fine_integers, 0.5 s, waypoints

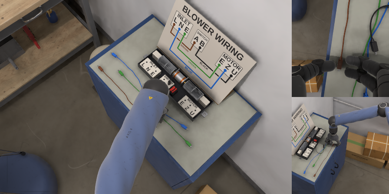R 802 -552 25, 0 0 -100, 100 -4 0, 20, tips 0 -22 159, 15 20 160, -15 21 160. Base. Camera 536 -736 1184, 28 23 -93, 64 -77 0
80216,-55208,2527,-22647,-21706,-19,2002,0,-2211,15867,1517,2025,16013,-1517,2058,16031,0,0,0

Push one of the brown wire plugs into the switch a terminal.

80197,-55112,-28,-22370,-22072,91,2002,0,-2219,15934,1517,2012,16000,-1517,2022,16030,1,0,-2
